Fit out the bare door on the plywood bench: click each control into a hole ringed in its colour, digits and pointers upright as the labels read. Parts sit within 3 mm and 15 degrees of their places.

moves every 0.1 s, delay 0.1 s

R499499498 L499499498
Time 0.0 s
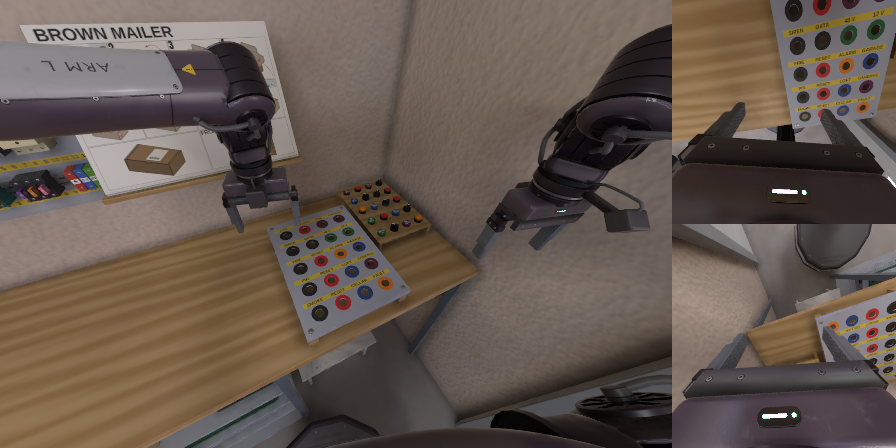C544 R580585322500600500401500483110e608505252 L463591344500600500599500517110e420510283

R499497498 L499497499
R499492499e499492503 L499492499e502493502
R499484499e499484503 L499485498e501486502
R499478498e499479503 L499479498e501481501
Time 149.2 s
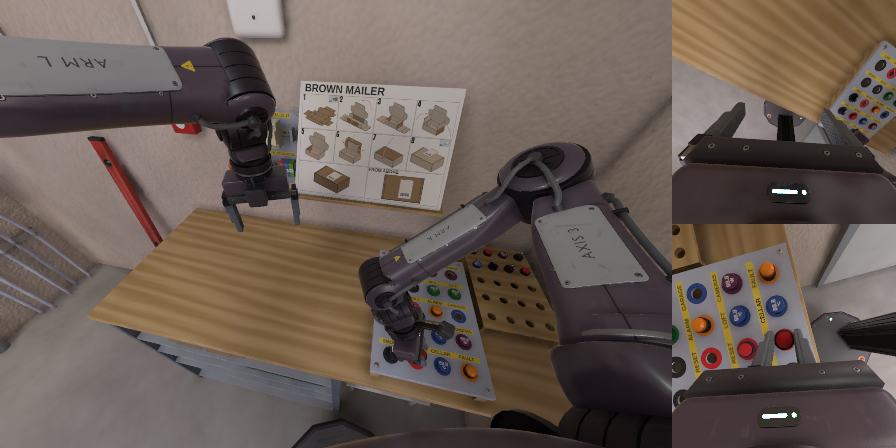C544 R554659299546587482463500407027e573547319 L463590344500600500599500517110e421509282

hold
hold
R501500499
hold
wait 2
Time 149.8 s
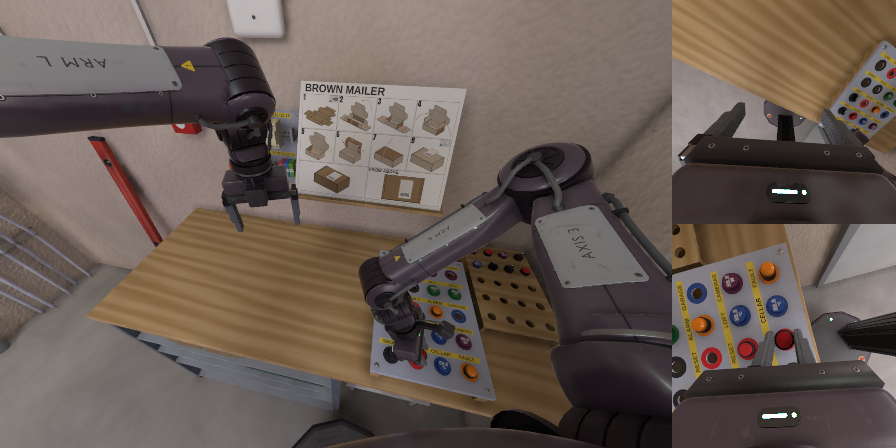C544 R554659299546587482463500407027e573547319 L463590344500600500599500517110e421509282

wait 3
R500504499
R500508498
R500509498
R499510500
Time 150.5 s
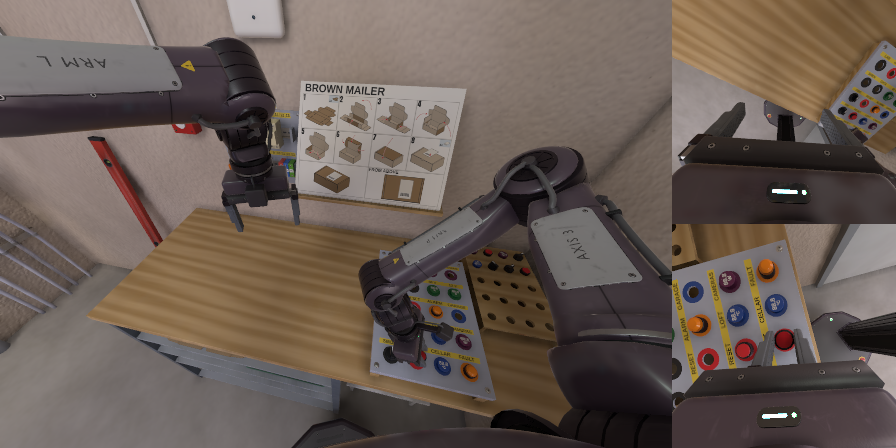C544 R555662299546587482463500407028e572549320 L463590344500600500599500517110e421509282

R499513499
R500514498
R500514499
R500513499
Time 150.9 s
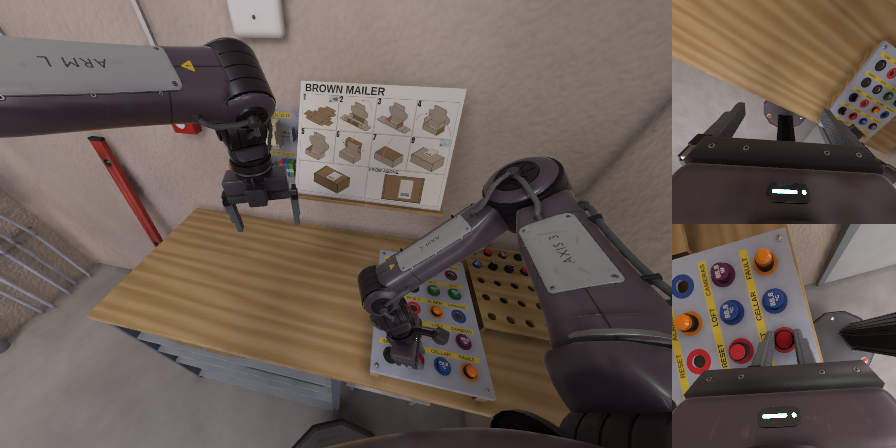C544 R555667299546587481463500407028e571553320 L463590344500600500599500517110e421509282

R500510499
R500510499
R500511499
hold
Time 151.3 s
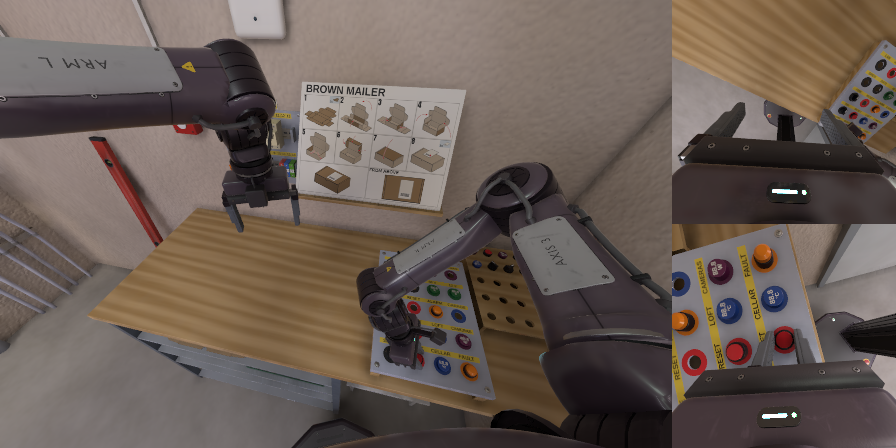C544 R555669300548586482463500407028e570555322 L464590344500600500599500517110e421510283

hold
R500511499500501502500
hold
hold
R500506499
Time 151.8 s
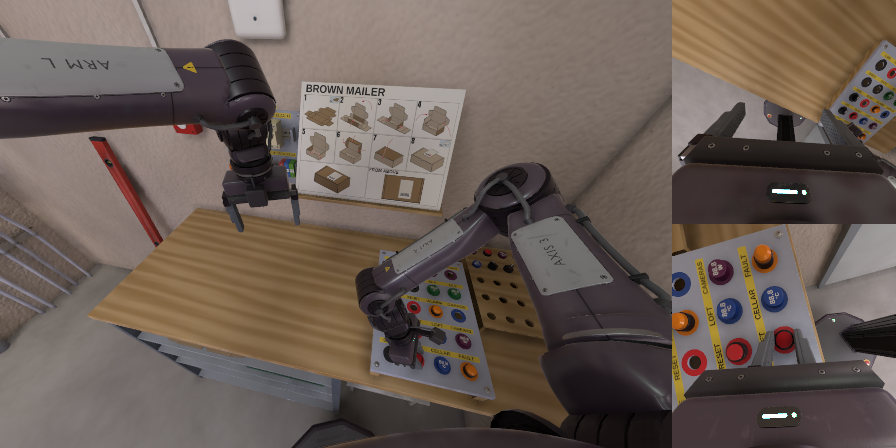C544 R555669300548586481463500407027e570556322 L463590345500600500599500517110e421510283

R500502499
R500500499
R500498499
hold
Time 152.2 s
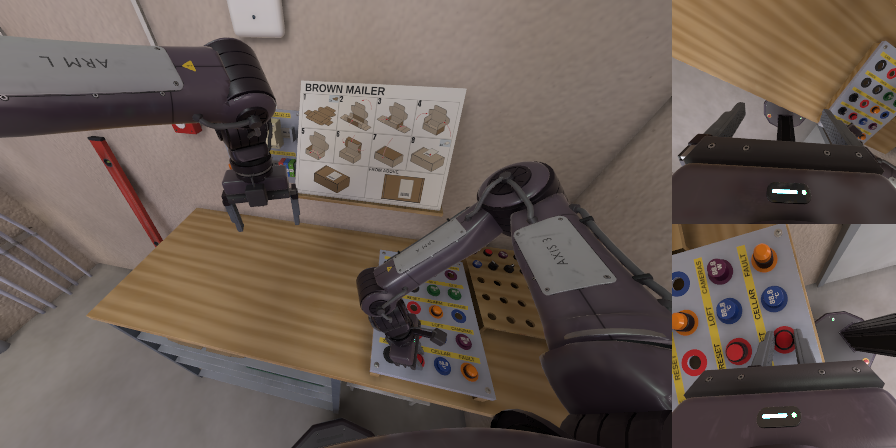C544 R554669299547586481463500407028e570555321 L463590344500600500599500517110e421510282

hold
hold
hold
R500499499500500500500
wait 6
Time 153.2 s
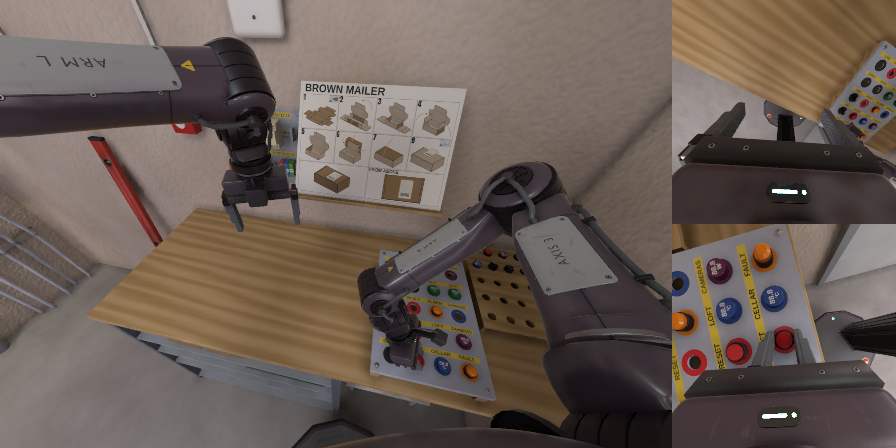C544 R555669299547587482463500407028e571555321 L463590344500600500599500517110e421509282

hold
R500499499500500500513
hold
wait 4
R499498499
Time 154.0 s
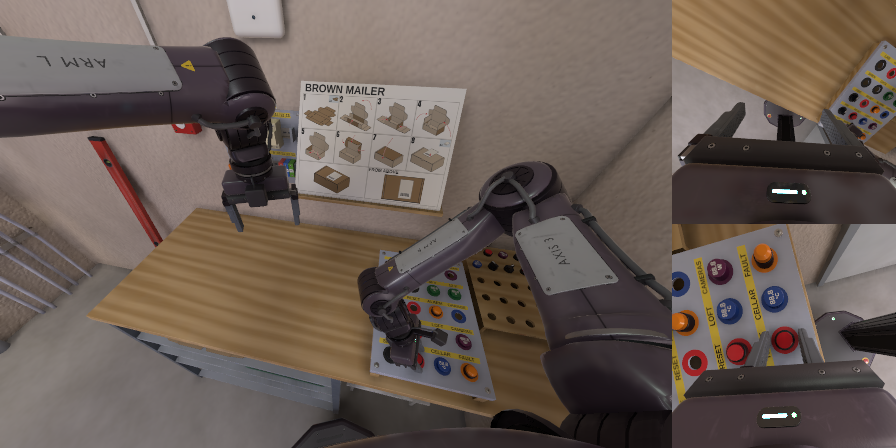C544 R555669299547587481463500407041e571555321 L463590344500600500599500517110e421509282

R499493499
R500487498
R500482498
R501481501
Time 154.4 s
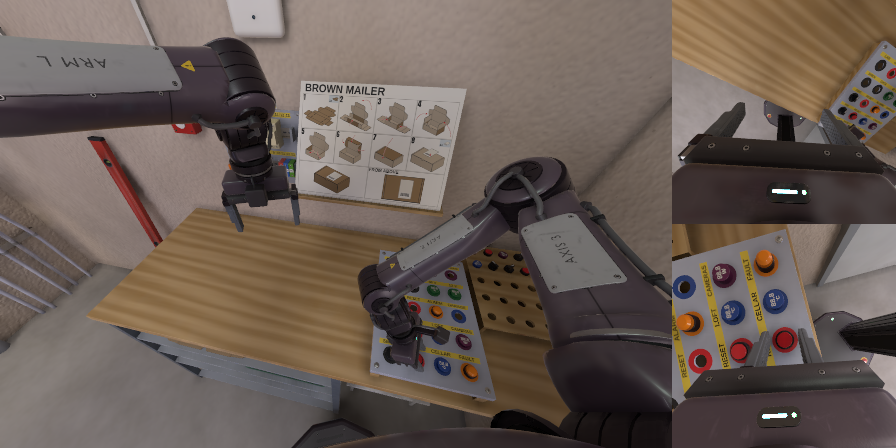C544 R555664299546587481463500407041e573551320 L463590344500600500599500517110e421509282

R506483512500498500500
R513487524500495500500
R520491536500492501500
R524494543501490502500e513485493
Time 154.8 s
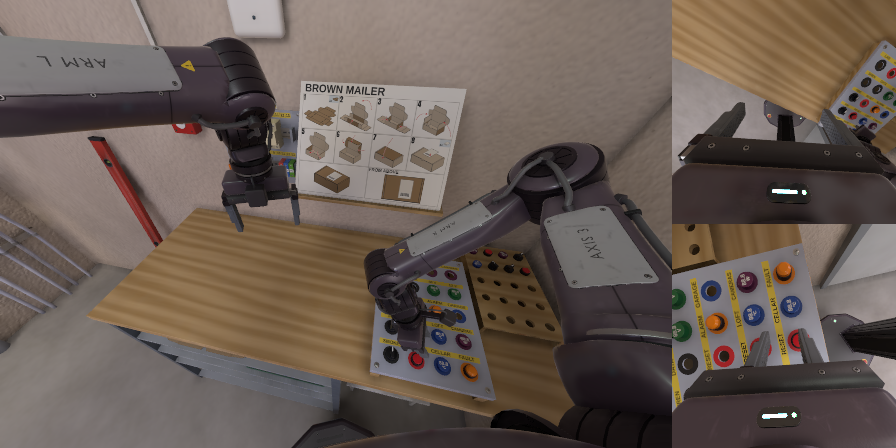C544 R560658309547587485470500405041e579545318 L463590344500600500599500517110e421509282

R526496545501488503500
R527497545501485504500
R526498543501483504500e529503487
R525499540501483504500e534514485
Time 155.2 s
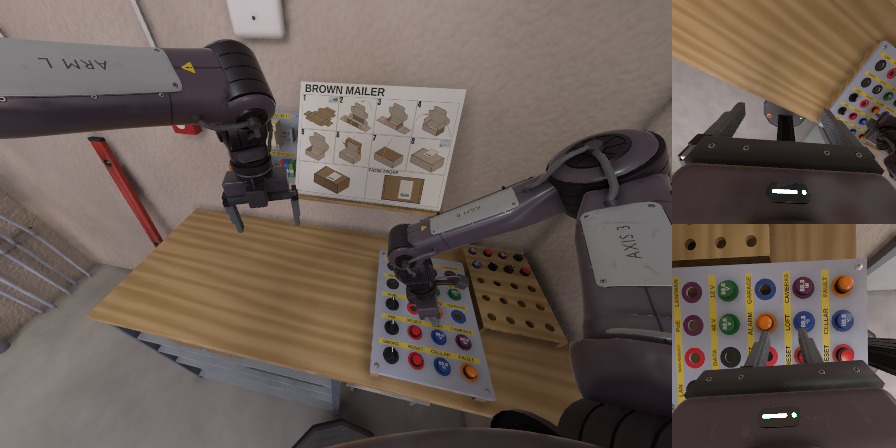C544 R572657329544590496491500400041e588542312 L463590344500600500599500517110e421510282

R525500536501483505500e533515483
R524500533500482505500e530513482
R522500530500482504500e526515483
R521500528500482504500e522515484
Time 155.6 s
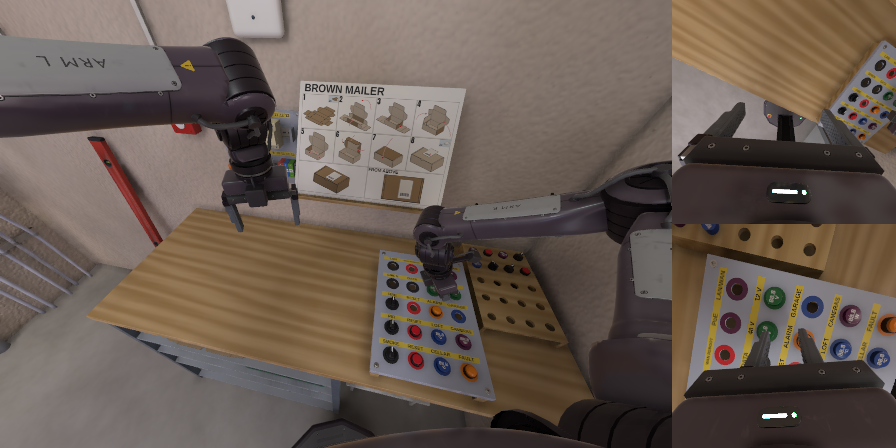C544 R582658345537593506517499401041e602548304 L463590344500600500599500517110e420509282

R520501526500482504500e518515486
R519501524500482503500e516515486
R519500522499482502500e513514487
R520500520500482501500e510510491
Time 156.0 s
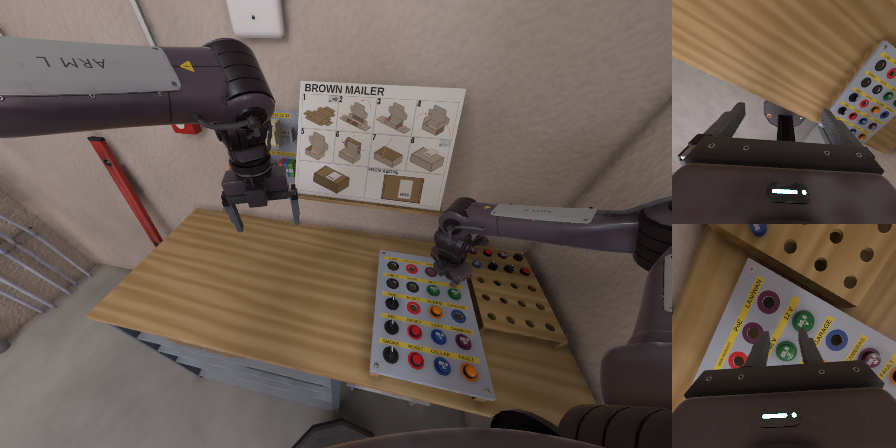C544 R591658355530594513540500408041e609553298 L463590344500600500599500517110e420509282

R519501519500482501500e507506493
R518501518500482500500
R518500517501482499500
R518500516501482499500
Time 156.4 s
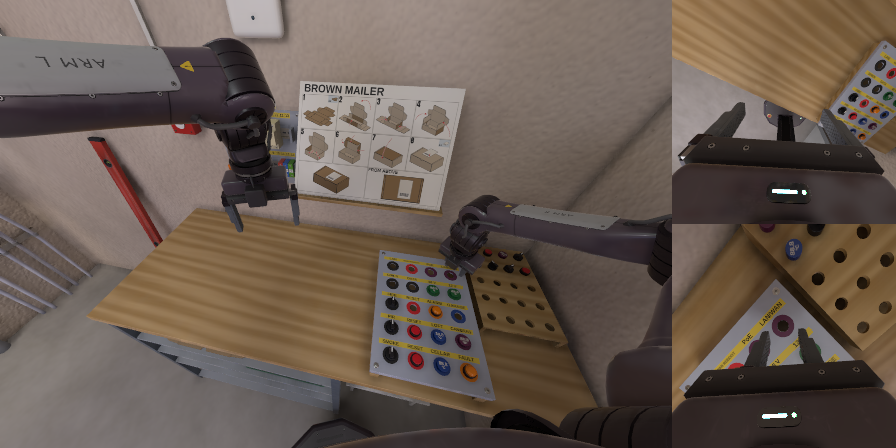C544 R600659365525595521566500425041e613556293 L463590344500600500599500517110e420510282

R518501515502482499500e505505493
R518501514503482498500e506506493
R518501512503482498500
R518501511503482498500
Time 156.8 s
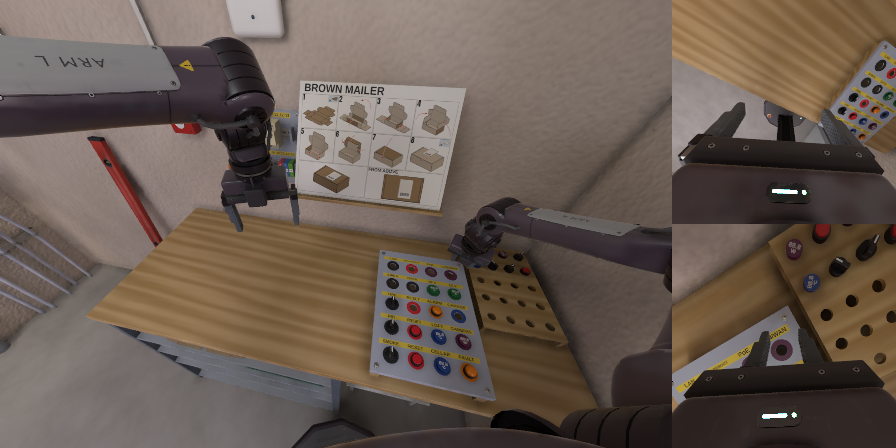C544 R609660372520593530584500445041e616557289 L463590344500600500599500517110e420509282

R518501510504483498500
R517501510505483498500e504507491
R518501509505483498500
R519502507505483499500
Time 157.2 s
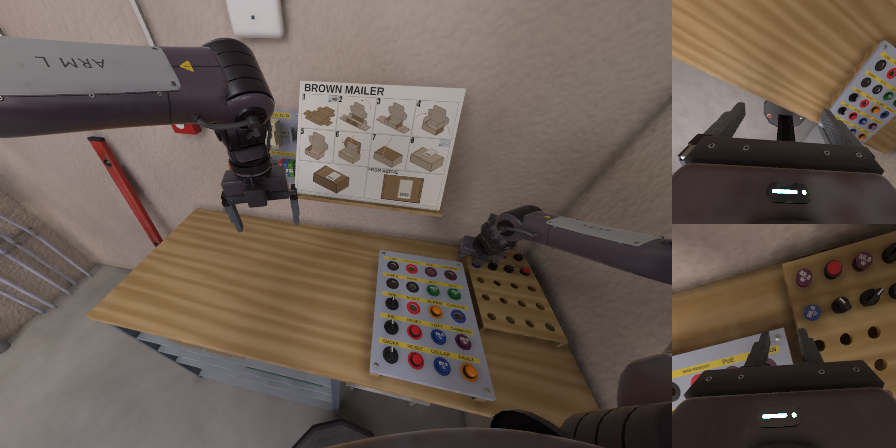C544 R617661377513591540595500469041e619559285 L463590344500600500599500517110e420509282

R519502507505483499500
R519502506505483499500
R518503503504485499500
R517504501503487499500
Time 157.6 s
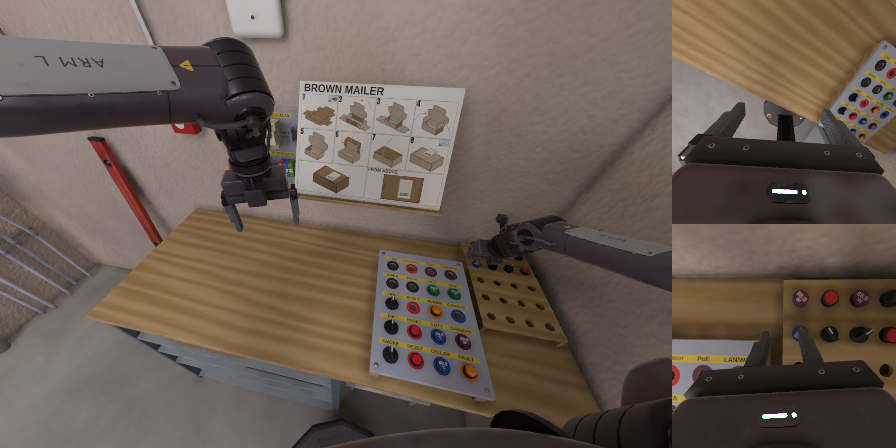C544 R626663380503588548600500494041e620560282 L463590344500600500599500517110e420509282

R513504501502490500500
R509503500501494500500
R505502499501497500500
R502502498
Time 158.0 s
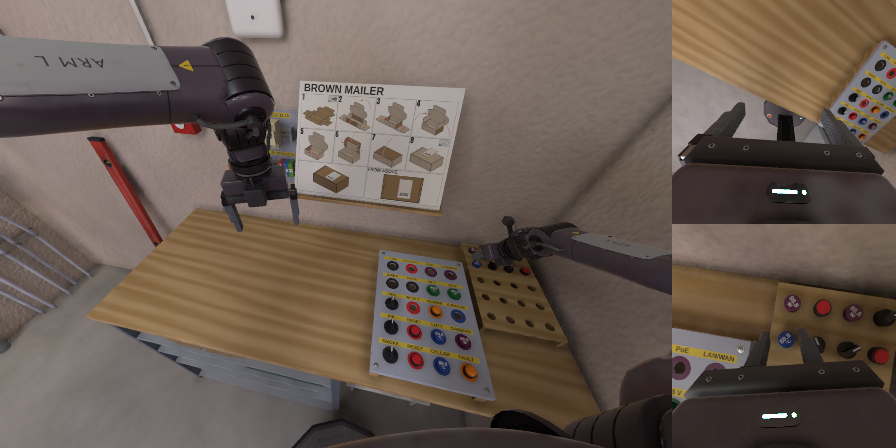C544 R631665380498587550600500505041e619561283 L463590344500600500599500517110e420509282

hold
R499499498
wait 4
R498498498
R498498498500499500500
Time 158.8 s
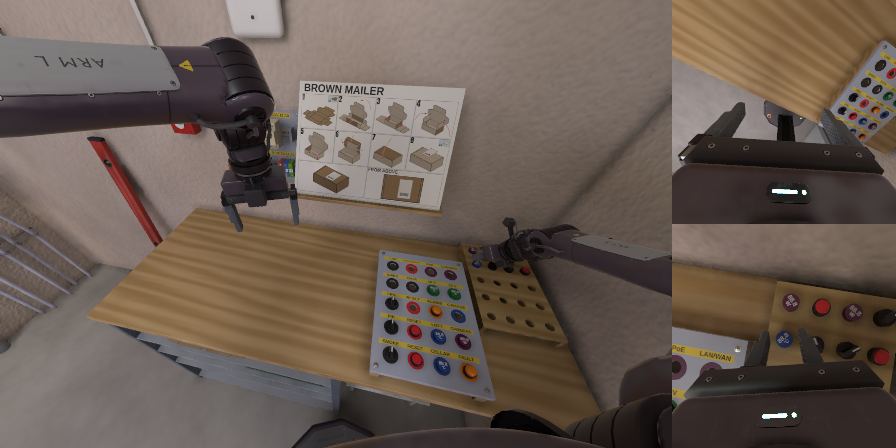C544 R631666380498587550600500505041e619562283 L463590344500600500599500517110e420509282

hold
hold
R499499499
R499505499
